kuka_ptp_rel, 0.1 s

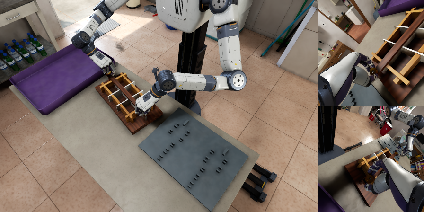R joints 38 44 -45 92 91 -84 -75, 472 -192 110, 0 1 -100, -30 95 1, 34, tips 14 22 125, 24 71 125, 7 72 125, -10 40 66, -22 39 59. L joints 25 37 -36 108 38 -68 12, 537 162 109, 0 0 -100, -88 48 -1, 17, tips 22 -31 124, 25 -65 125, 5 -60 125, -10 -42 56, -22 -42 51. Torso joints 844. Base. Camera 907 588 905, -44 -40 -80, -66 75 -1

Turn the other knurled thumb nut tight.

R: GRIP(34.7)
L: PTP_REL {A1 0.00, A2 0.00, A3 0.01, A4 -0.06, A5 0.04, A6 0.04, A7 -0.04}
L: GRIP(1.5)
L: SET_thumb({thumb_x 0.8, thumb_y 3.1, thumb_z 2.0})
L: SET_index({index_x 0.9, index_y -3.2, index_z 0.9})
L: SET_middle({middle_x 0.2, middle_y -1.7, middle_z 0.7})
L: SET_ring({ring_x -0.4, ring_y -1.0, ring_z -0.3})
